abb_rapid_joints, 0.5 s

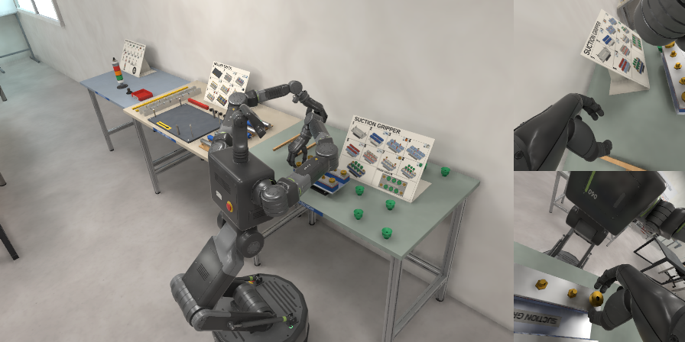R joints 101 -10 -88 56 129 -104 -103, 396 117 953, 0 0 -100, -100 9 0, 37, tips 15 20 124, 24 73 125, 6 73 125, -10 40 66, -21 39 60. L joints 123 43 -112 67 126 -61 -28, 621 260 1043, 0 -1 -100, -70 71 -1, 47, tips 15 -16 124, 24 -77 125, 6 -77 125, -10 -41 66, -22 -40 59. Torso joints 226. Base. Camera -577 -1288 2066, 39 74 -55, 85 -52 -11
T_ROB_R: MoveAbsJ [100.9,-10.0,-87.9,56.0,129.1,-104.2,-103.1], vmax, fine, tool0;
T_ROB_R: g_MoveTo 37.2;
T_ROB_R: Set_thumb [14.7,20.4,124.3];
T_ROB_R: Set_index [23.7,72.7,125.5];
T_ROB_R: Set_middle [6.4,72.5,125.1];
T_ROB_R: Set_ring [-9.8,40.2,66.0];
T_ROB_R: Set_little [-21.4,39.4,59.8];
T_ROB_L: MoveAbsJ [122.9,43.4,-112.0,67.3,125.7,-61.0,-28.1], vmax, fine, tool0;
T_ROB_L: g_MoveTo 46.5;
T_ROB_L: Set_thumb [15.2,-15.9,124.1];
T_ROB_L: Set_index [24.0,-77.5,125.4];
T_ROB_L: Set_middle [6.4,-77.3,125.1];
T_ROB_L: Set_ring [-9.8,-40.5,66.0];
T_ROB_L: Set_little [-21.7,-39.5,59.5];
Set_torso [225.6];
Set_base [0.0,0.0,0.0];

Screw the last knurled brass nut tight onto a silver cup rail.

T_ROB_R: g_MoveTo 26.7;
T_ROB_R: Set_thumb [14.8,25.9,124.3];
T_ROB_R: Set_index [23.7,65.5,125.5];
T_ROB_R: Set_middle [6.4,66.1,125.1];
T_ROB_R: Set_ring [-9.8,39.4,65.5];
T_ROB_R: Set_little [-20.8,39.5,59.3];
T_ROB_L: g_MoveTo 46.7;
T_ROB_L: Set_thumb [15.8,-16.0,124.0];
T_ROB_L: Set_middle [6.4,-77.3,124.8];
T_ROB_L: Set_ring [-9.9,-40.6,66.1];
T_ROB_L: Set_little [-21.6,-39.5,59.5];
Set_base [0.3,-0.1,0.0];
